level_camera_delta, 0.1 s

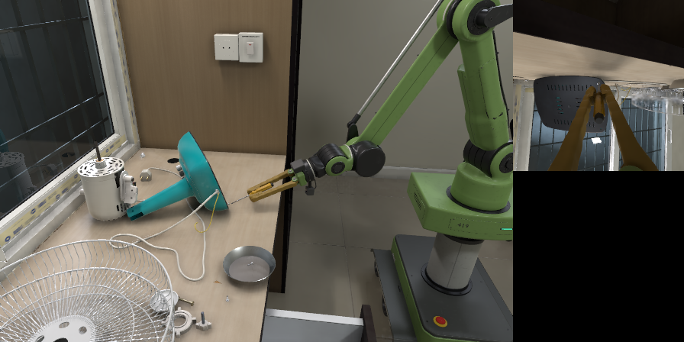R -9 559 924, -92 36 -17, 27 24 -93, 8. Camera 606, 0 46 89, 100 0 0

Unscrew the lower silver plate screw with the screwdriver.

R500501498455517492492
